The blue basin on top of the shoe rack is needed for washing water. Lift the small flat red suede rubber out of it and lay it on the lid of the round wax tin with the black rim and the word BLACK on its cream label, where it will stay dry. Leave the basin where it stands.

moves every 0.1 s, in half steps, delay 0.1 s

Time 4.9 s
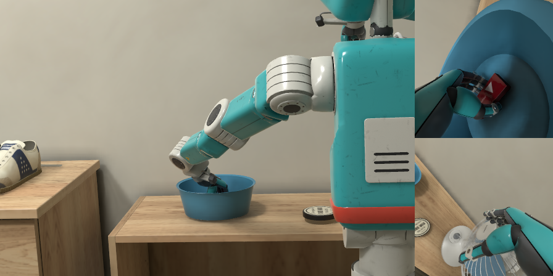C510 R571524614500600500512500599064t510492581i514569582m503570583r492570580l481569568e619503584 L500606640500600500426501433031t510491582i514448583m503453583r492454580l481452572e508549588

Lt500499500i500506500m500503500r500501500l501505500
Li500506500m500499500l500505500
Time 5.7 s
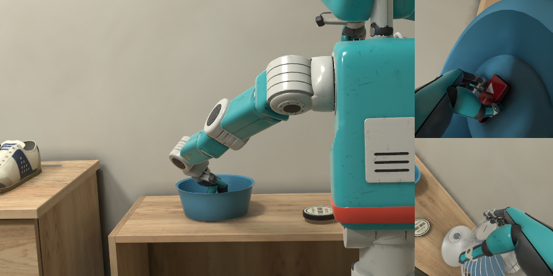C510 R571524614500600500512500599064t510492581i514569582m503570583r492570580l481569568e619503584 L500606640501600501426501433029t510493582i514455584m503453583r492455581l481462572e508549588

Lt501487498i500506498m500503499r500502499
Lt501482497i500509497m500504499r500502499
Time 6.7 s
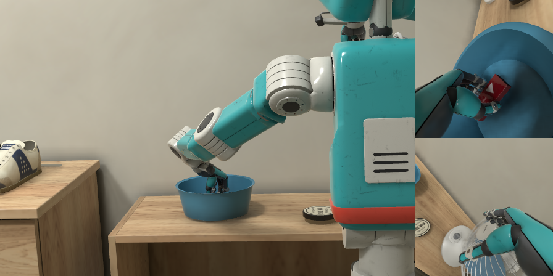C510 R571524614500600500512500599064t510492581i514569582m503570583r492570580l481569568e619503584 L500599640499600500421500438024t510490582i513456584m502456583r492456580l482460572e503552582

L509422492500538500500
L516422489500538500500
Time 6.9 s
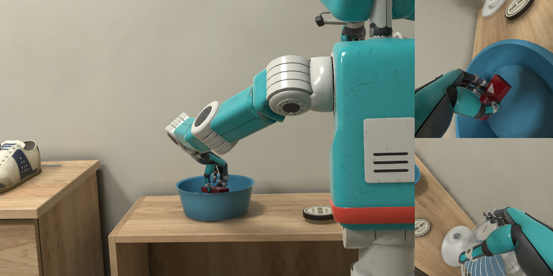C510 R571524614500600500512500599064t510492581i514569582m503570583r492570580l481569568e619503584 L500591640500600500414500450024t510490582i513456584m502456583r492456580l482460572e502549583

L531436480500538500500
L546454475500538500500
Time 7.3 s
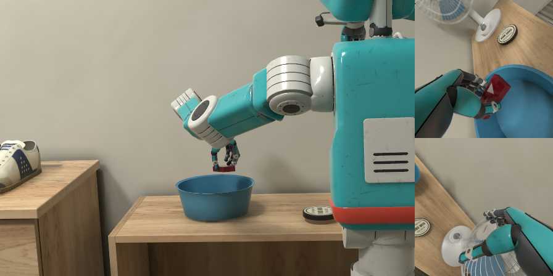C510 R571524614500600500512500599064t510492581i514569582m503570583r492570580l481569568e619503584 L509580636500600501402500479024t510490582i513456584m502455583r492457579l482460572e500548583

L578508462498538500500
L579514464500538500500
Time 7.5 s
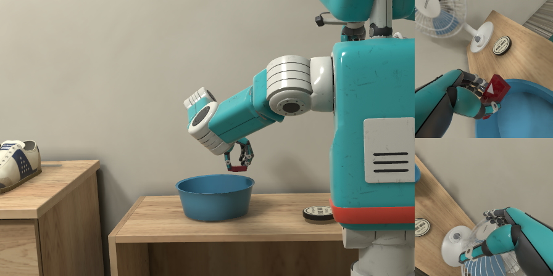C510 R571524614500600500512500599064t510492581i514569582m503570583r492570580l481569568e619503584 L515580633499600500401499489024t509490582i513456583m502455583r492457579l482460572e500549582

L577518464500538500500
L577518464500538498500t502483497m501505498
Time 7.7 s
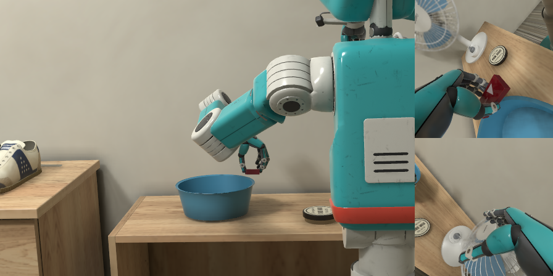C510 R571524614500600500512500599064t510492581i514569582m503570583r492570580l481569568e619503584 L523582630499600500400499503024t508490582i513456583m502455583r492457579l482460572e502553581

L577516464500538498500
L575516464500538500500
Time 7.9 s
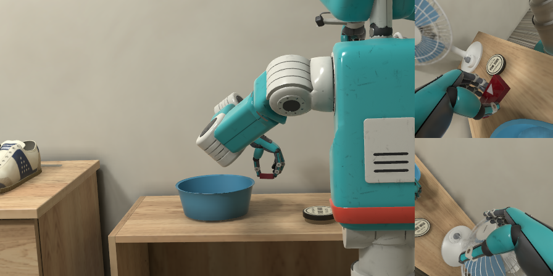C510 R571524614500600500512500599064t510492581i514569582m503570583r492570580l481569568e619503584 L533584625500600500402500520024t509490582i513456583m503455583r492457579l482460572e505556581

L575518464500538500500
L573522465500538500500
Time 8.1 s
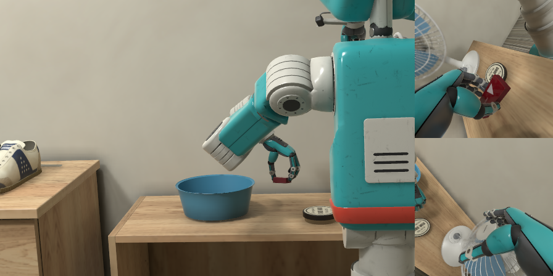C510 R571524614500600500512500599064t510492581i514569582m503570583r492570580l481569568e619503584 L541586622500600500406500534024t509490582i513456583m503455583r492457579l482460572e508558582

L565526468500538500500
L556530474500538500500
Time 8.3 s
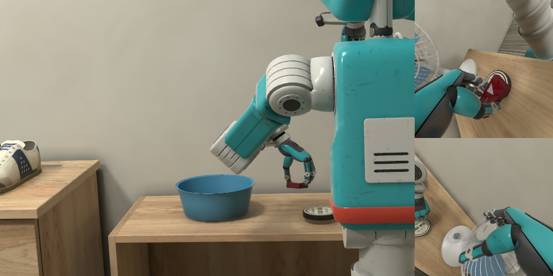C510 R571524614500600500512500599064t510492581i514569582m503570583r492570580l481569568e619503584 L548589619500600500412500547024t509490582i513456583m503455583r492457579l482460572e512560583

L541534480500538500500t503483496i500510497
L528536485500536500500
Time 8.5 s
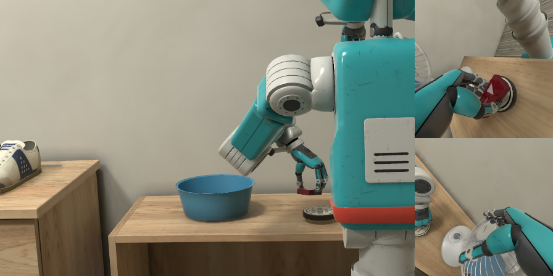C510 R571524614500600500512500599064t510492581i514569582m503570583r492570580l481569568e619503584 L553593617500600500419500559024t509490582i513456583m503455583r492457579l482460572e516561584

L516532489500534500500
L509526492500528500500
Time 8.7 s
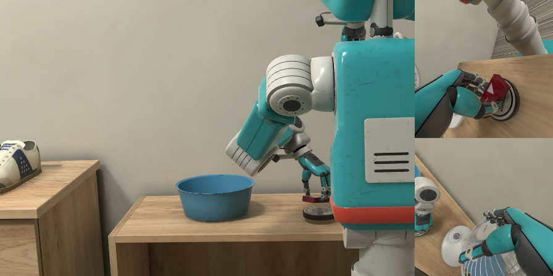C510 R571524614500600500512500599064t510492581i514569582m503570583r492570580l481569568e619503584 L554597616500600500427500568024t510490582i514456583m503455583r492457579l482460572e519561585

L503518495500518500500
L502510498
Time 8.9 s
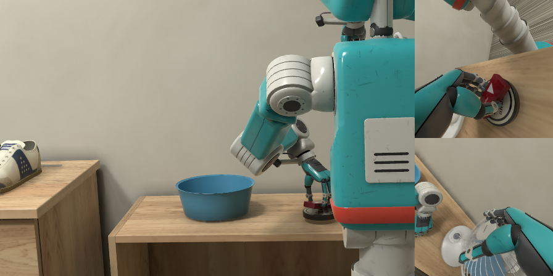C510 R571524614500600500512500599064t510492581i514569582m503570583r492570580l481569568e619503584 L555599616500600500432500574024t511490582i514456583m503455583r492458579l482460572e521561585

L502504498500502502500
Lt500483496m499505498r500498501
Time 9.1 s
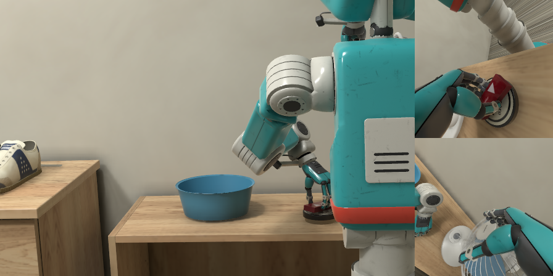C510 R571524614500600500512500599064t510492581i514569582m503570583r492570580l481569568e619503584 L555600616500600500433500574024t511490582i514456583m503456583r492458578l482460572e521561586

hold
hold
hold
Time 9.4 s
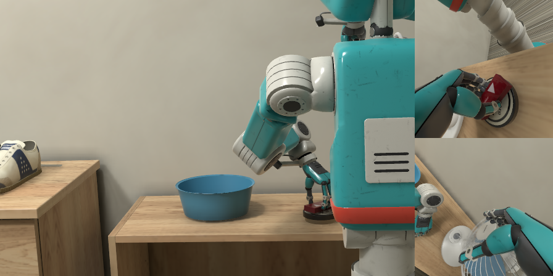C510 R571524614500600500512500599064t510492581i514569582m503570583r492570580l481569568e619503584 L555600616500600500433500574024t511490582i514456583m502456582r492458578l482460572e521561586

L502502498
L504506499t498483497
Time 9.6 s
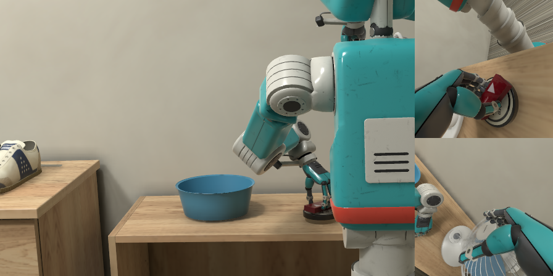C510 R571524614500600500512500599064t510492581i514569582m503570583r492570580l481569568e619503584 L555600616500600500433500574024t511490582i514455583m502456582r492458578l482460572e521561586

L506510501
L506510501
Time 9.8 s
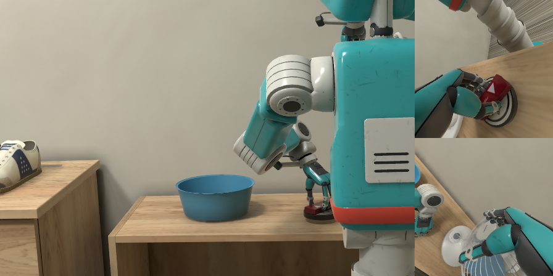C510 R571524614500600500512500599064t510492581i514569582m503570583r492570580l481569568e619503584 L556601616500600500433500574024t510490582i513456583m502456582r492456579l482460572e522561586

L506510501
L499496496
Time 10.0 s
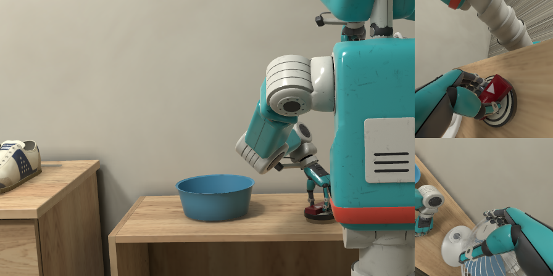C510 R571524614500600500512500599064t510492581i514569582m503570583r492570580l481569568e619503584 L556602616499600500433500574024t510490582i514456583m502456582r492455580l482460572e523561586

hold
hold
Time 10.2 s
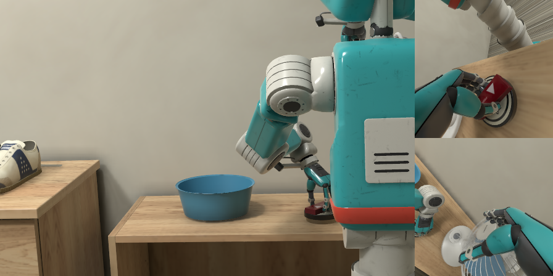C510 R571524615500600500512500599064t510492581i514569582m503570583r492570580l481569568e619503584 L556601616499600500433500574024t509490582i514456583m502456582r492455580l482460572e522561586

hold
hold
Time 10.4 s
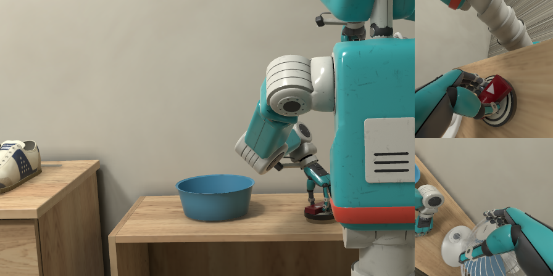C510 R571524614500600500512500599064t510492581i514569582m503570583r492570580l481569568e619503584 L556601616499600500433500574024t509490582i514456583m502456582r492455580l482460572e522561586

Lt502482496m501505498
Lt501491499i500505499m500502499
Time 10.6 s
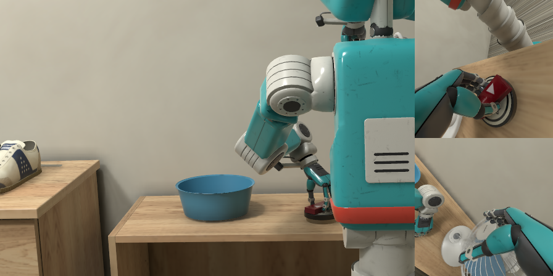C510 R571524614500600500512500599064t510492581i514569582m503570583r492570580l481569568e619503584 L556601616499600500433499574024t509490582i514456583m502456582r492455580l482460572e522561586

Lt499500500i500501500m499500500r500501500
Lt500502500i500498500m500498500r500498500l500498500
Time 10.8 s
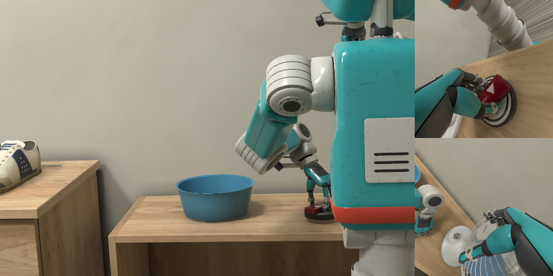C510 R571524614500600500512500599064t510492581i514569582m503570583r492570580l481569568e619503584 L556601616499600500433500574026t509491582i514456583m502455582r492455580l482460572e522561586

Lt500504500i500496500m500496500r500495500l500495500
Lt500508499i500487499m500489500r500489500l499487501
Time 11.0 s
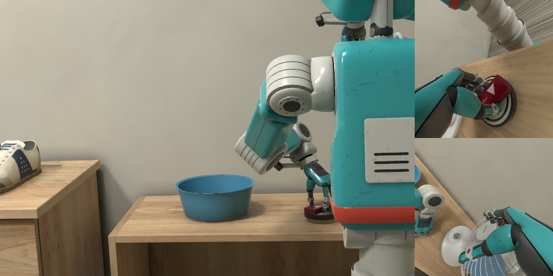C510 R571524614500600500512500599064t510492581i514569582m503570583r492570580l481569568e619503584 L556601616499600500433500574029t509493582i514454583m502453582r492453580l482458572e522561586

Lt501511499i500484499m500486500r500486500l498482500
Lt501505499i500488499l500486500
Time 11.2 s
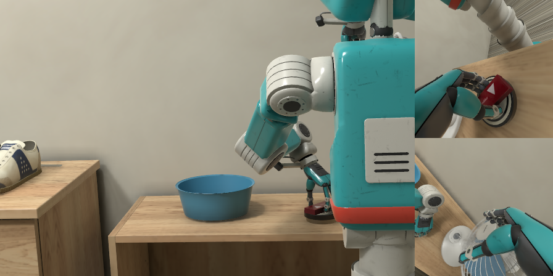C510 R571524614500600500512500599064t510492581i514569582m503570583r492570580l481569568e619503584 L556601616499600500433500574045t509499582i514444583m502445583r492445580l481447573e522561586

Lt501501500i500495500m501494500r500494500l501491498
Lt500498500
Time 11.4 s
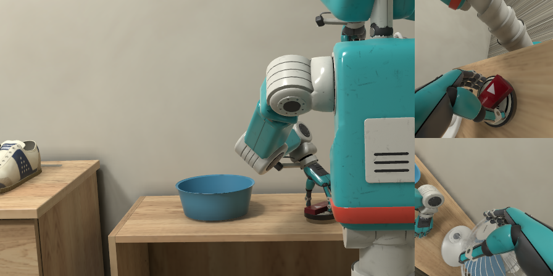C510 R571524614500600500512500599064t510492581i514569582m503570583r492570580l481569568e619503584 L556601616499600500433500574051t510501582i514439582m502440582r492439580l482440572e522561586

hold
L501494496
L501488496
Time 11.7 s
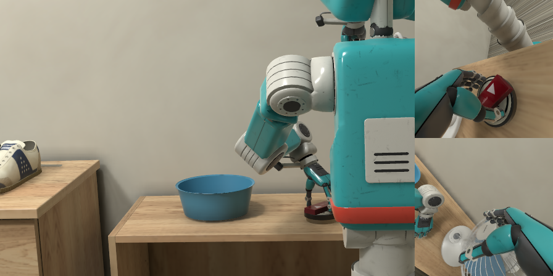C510 R571524614500600500512500599064t510492581i514569582m503570583r492570580l481569568e619503584 L556601616499600500433500574050t509500582i514439583m503439583r492439580l482439571e522561586

L501476496
L499458496
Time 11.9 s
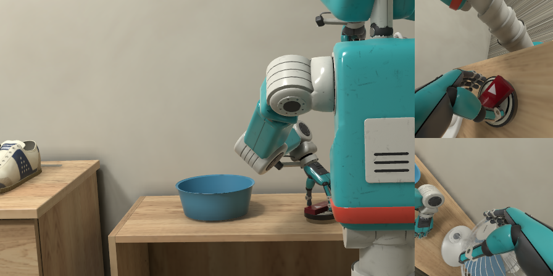C510 R571524614500600500512500599064t510492581i514569582m503570583r492570580l481569568e619503584 L556599616499600500433500574050t509500582i514439583m503439583r492439580l482439571e522561586

L499440492e481480509
L498426486e470470512
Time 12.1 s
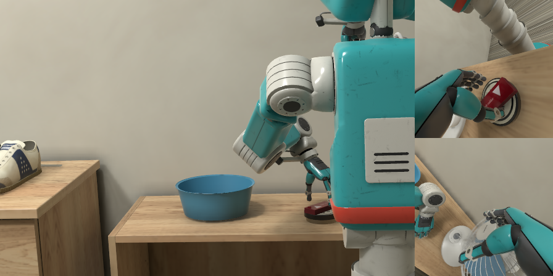C510 R571524614500600500512500599064t510492581i514569582m503570583r492570580l481569568e619503584 L556594616499600500433499574050t509500582i514439583m503439583r492439580l482439571e520559587

L494422477e463466511
L492428467e460466505
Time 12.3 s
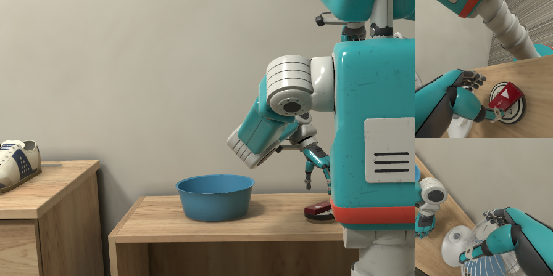C510 R571524614500600500512500599064t510492581i514569582m503570583r492570580l481569568e619503584 L555586615499600500433499574050t509500582i514439583m503439583r492439580l482439571e515556588

L492446467e466472502
L493464475e478480500
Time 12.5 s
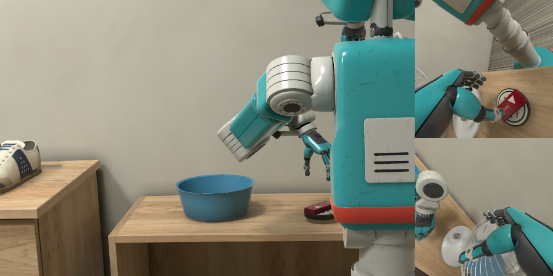C510 R571524614500600500512500599064t510492581i514569582m503570583r492570580l481569568e619503584 L554579611499600500433499574050t509500582i514439583m503439583r492439580l482439571e511553587

L497480484e488488502
hold
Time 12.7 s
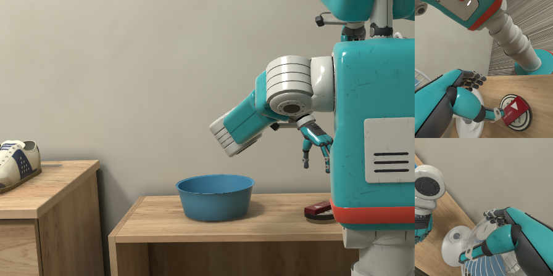C510 R571524614500600500512500599064t510492581i514569582m503570583r492570580l481569568e619503584 L553576609499600500433499574050t509500582i514439583m503439583r492439580l482439571e509551587

hold
hold
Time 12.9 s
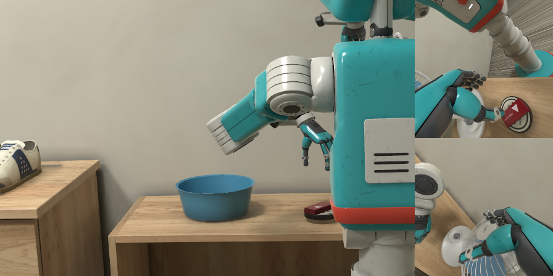C510 R571524614500600500512500599064t510492581i514569582m503570583r492570580l481569568e619503584 L553576609499600500433499574050t509500582i514439583m503439583r492439580l482439571e509551587

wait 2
L501498496
L503496495
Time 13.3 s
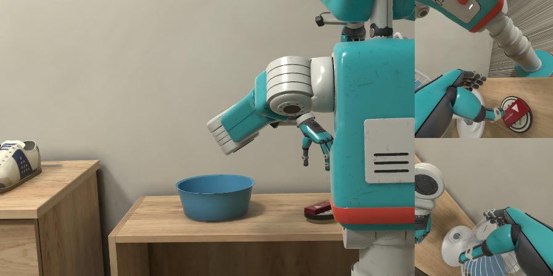C510 R571524614500600500512500599064t510492581i514569582m503570583r492570580l481569568e619503584 L553576609499600500433500574050t509500582i514439583m503439583r492439580l482439571e509551587

hold
hold
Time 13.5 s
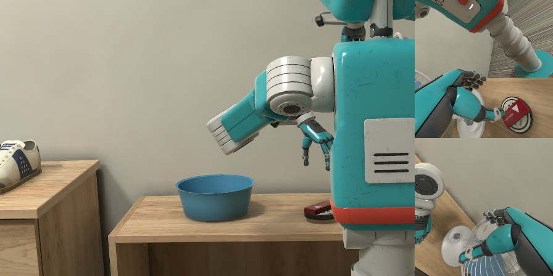C510 R571524614500600500512500599064t510492581i514569582m503570583r492570580l481569568e619503584 L554576609499600500433500574050t509500582i514439583m503439583r492439580l482439571e509551587

hold
hold
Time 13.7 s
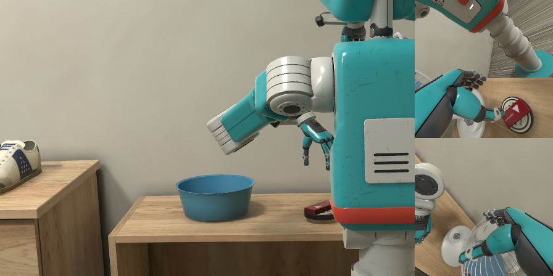C510 R571524614500600500512500599064t510492581i514569582m503570583r492570580l481569568e619503584 L554576609499600500433500574050t509500582i514439583m503439583r492439580l482439571e509551587

hold
hold
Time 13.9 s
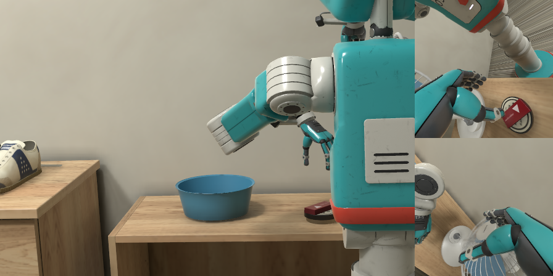C510 R571524614500600500512500599064t510492581i514569582m503570583r492570580l481569568e619503584 L554576609499600500433500574050t509500582i514439583m503439583r492439580l482439571e509551587

hold
hold
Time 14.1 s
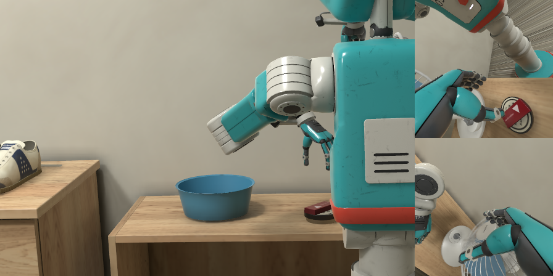C510 R571524614500600500512500599064t510492581i514569582m503570583r492570580l481569568e619503584 L554576609499600500433500574050t509500582i514439583m503439583r492439580l482439571e509551587

hold
hold
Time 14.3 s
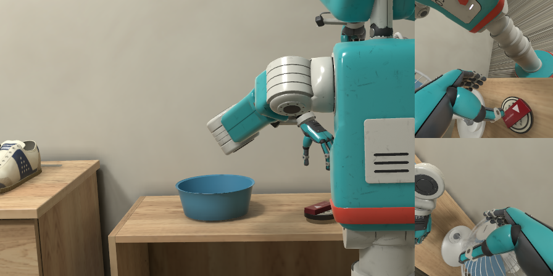C510 R571524614500600500512500599064t510492581i514569582m503570583r492570580l481569568e619503584 L554576609499600500433500574050t509500582i514439583m503439583r492439580l482439571e509551587

done
